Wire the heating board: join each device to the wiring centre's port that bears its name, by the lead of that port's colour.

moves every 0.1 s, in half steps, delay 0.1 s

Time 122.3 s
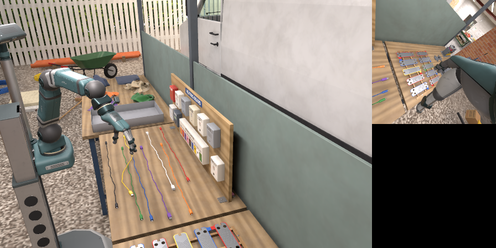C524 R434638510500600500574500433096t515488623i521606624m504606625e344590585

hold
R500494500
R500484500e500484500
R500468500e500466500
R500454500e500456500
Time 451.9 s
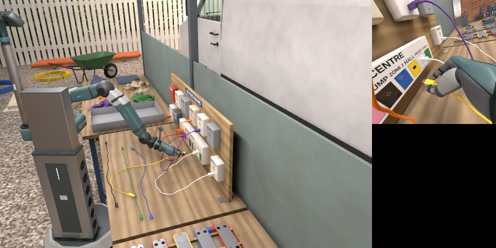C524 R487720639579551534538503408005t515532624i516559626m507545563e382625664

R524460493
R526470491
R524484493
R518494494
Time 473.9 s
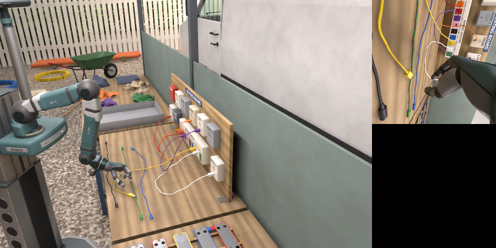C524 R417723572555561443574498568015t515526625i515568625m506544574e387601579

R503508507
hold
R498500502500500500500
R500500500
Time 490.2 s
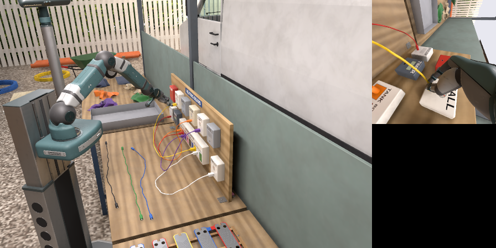C524 R470672718575565511484502599000t517535624i519551625m507544571e398579629

R537500500i502480490m500500497
R535498497m500500497
R530504494
R528506492m500500497
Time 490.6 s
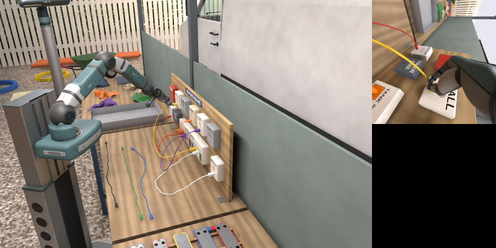C524 R471672718575565511485501599000t515536624i518552625m507544567e398580629

R518506494
R506504493500500500500m500500497
R500504492
R497504493500500500500
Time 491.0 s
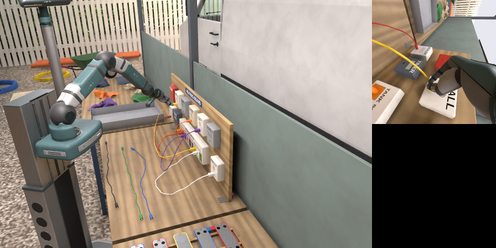C524 R471672718575565511485501599000t514538623i517554626m507544564e398579629

hold
R499502496500500500500
hold
hold
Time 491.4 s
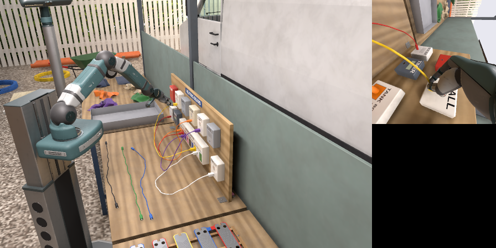C524 R471672717575565511484501599000t514538623i516553626m507544563e398579629

R500500498m500501500
Rt503513495i503485493m500500502
R500498498t502499499i500501498m500500504
R498496498t502489501i499513500m500499509
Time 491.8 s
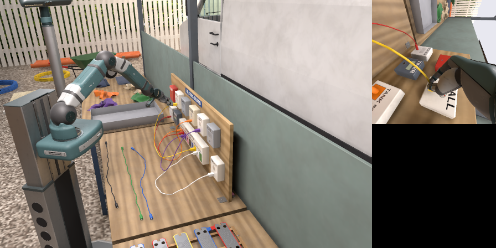C524 R470672718575565511484501599000t514538624i516553626m507545563e398579629

R497490495t501488501i498515500m500499505
R493482494t501488501i498514501
R489474494t500495500i499506500m499500502
R485466495500498500500t500499500i500501500
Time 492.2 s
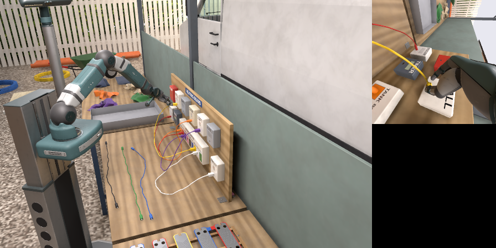C524 R470670717575565512484501599013t515527624i515567625m507543570e397577628

R483462494
R485464495m500500502
R493478496m500500502
hold
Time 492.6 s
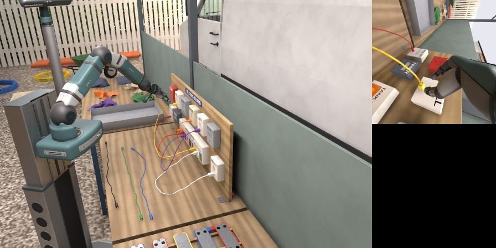C524 R466663716575565512483501599015t515526624i515568625m506543572e394572625

hold
R500500500
hold
R496496491498500502500
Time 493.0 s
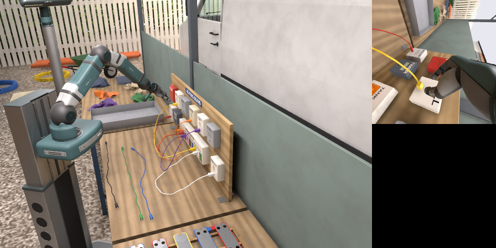C524 R466662716575565512483501599015t515526624i515568625m506543574e393571625

R491488476495502505500
R488490452490504508500
R490504430485506511500
R494522413483508515500
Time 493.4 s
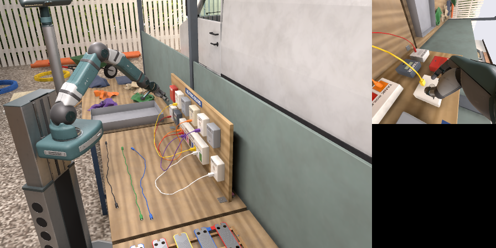C524 R464661707572570506485506599015t515526624i515568625m506543574e392566620

R496532405485510515500
R497536399487512514500
R497540399487512512500
R501542398489514512500
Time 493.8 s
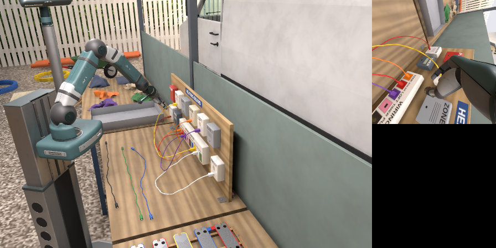C524 R462669686565576493492515599015t515526624i515568625m506543574e392562613

R501542400490514510500
R501534420492512507500
R501516459
R503504488
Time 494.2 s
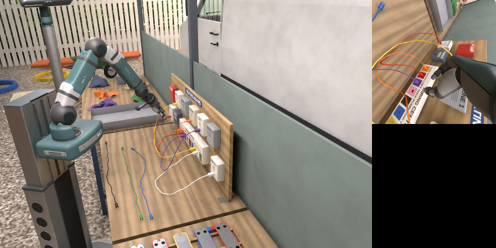C524 R462676670560579485499520598015t515526624i515568625m506543574e393560610

hold
hold
hold
R500498500500500500500
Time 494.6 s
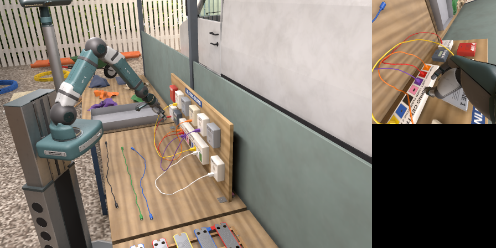C524 R462676670560579485499520598015t515526624i515568625m506543574e393560609

Rt500496501i499505501
Rt500485502i499517502
Rt500472501i500530500
Rt500467498i500531498
Rt500474497i501522497
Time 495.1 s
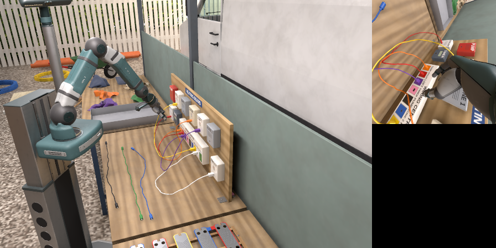C524 R462676670560579485499520598035t515513626i514584627m506543574e393560609

hold
hold
hold
R501518459497506503500t500507501i500494501
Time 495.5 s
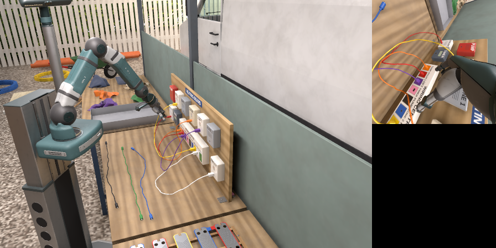C524 R462676670560579485499520598070t515488623i515604624m506543574e393560609

R499538418497514505500t500515501i500487501
R499546400497516505500t500516498
R499544400497516503500t500513494i500493499
R499544400497518503500t500512487i499493490
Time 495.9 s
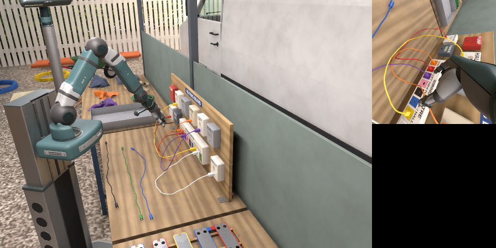C524 R462683654556580478507522597049t515503623i516591626m506543574e397560605

R499544398500520502500t501511485i500489484
R500544396500520500500t501512488i500489483
R500544396500520500500t501513493i501491489
R500544396500522498500t501510497i502490496
